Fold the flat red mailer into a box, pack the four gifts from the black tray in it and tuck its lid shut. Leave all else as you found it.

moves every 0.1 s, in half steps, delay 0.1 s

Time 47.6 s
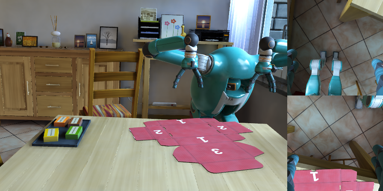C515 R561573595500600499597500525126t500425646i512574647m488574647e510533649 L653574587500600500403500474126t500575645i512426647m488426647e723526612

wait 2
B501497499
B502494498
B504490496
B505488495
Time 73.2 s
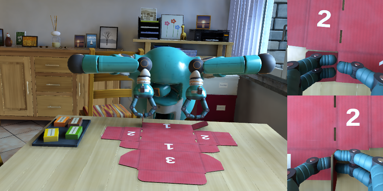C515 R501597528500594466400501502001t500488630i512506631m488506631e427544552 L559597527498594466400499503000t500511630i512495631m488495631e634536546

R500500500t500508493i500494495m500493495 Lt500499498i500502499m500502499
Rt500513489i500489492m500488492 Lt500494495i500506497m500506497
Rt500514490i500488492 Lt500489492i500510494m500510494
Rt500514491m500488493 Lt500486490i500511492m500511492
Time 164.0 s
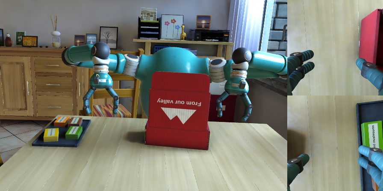C515 R453582501502597477400503503081t500447646i512545647m488545647e413539577 L588582499486596475402490515074t500546645i512455646m488455646e661539547

R399506469502490506500t500508500i500495500m500495500
R414512476502492506500t500509500i500496500
R440520481t500498500i500499500m500499500
R465520488501498502500t500501500i500496500m500496500
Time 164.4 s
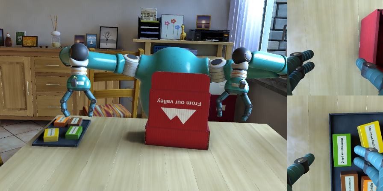C515 R435585496501598478400500498069t500455646i512541647m488541647e412541578 L588582499486596475402490515074t500546645i512455646m488455646e661539547

R487512495501498502500t500503500i500499500m500499500
Ri500499500m500499500
Rt500504500
Ri500498500m500498500
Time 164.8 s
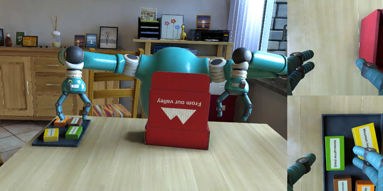C515 R433586495500598479400500497065t500457646i512539647m488539647e412541578 L588582499486596475402490515074t500546645i512455646m488455646e661539547

R500512503t500502500i500500499m500500499
R499532508500502500500i500501500m500501500
R497548510i500501500m500501500
R499552508
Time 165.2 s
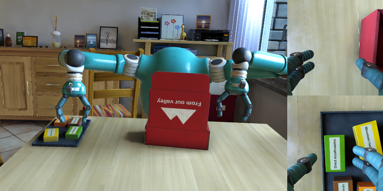C515 R433592496500598479400499498063t500459646i512539646m488539647e411543580 L588582499486596475402490515074t500546645i512455646m488455646e661539547

R499546506
R501538502
R500524500
R500512500
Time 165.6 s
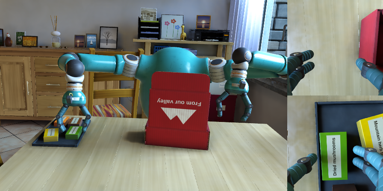C515 R433600497500598479400499498063t500459646i512539646m488539647e410546580 L588582499486596475402490515074t500546645i512455646m488455646e661539547

hold
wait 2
Rt500505500i500495500m500495500
R500502500
Rt500505500i500495500m500495500
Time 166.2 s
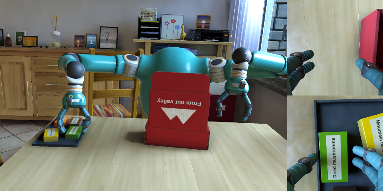C515 R432601497500598479400499498059t500462646i512537647m488537647e410546580 L588582499486596475402490515074t500546645i512455646m488455646e661539547

R500504500t500505500i500495500m500495500
Rt500505500i500495500m500495500
Rt500506500i500495500m500495500
Rt500506500i500495500m500495500
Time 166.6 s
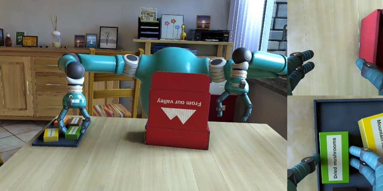C515 R433601497500598479400499498048t500467646i512532647m488532647e410546580 L588582499486596475402490515074t500546645i512455646m488455646e661539547

R500500500t500500499i500495500m500495500
Rt500503499i500499500m500499500
Rt500508498i500497499m500497499
Rt500512497i500494498m500495498
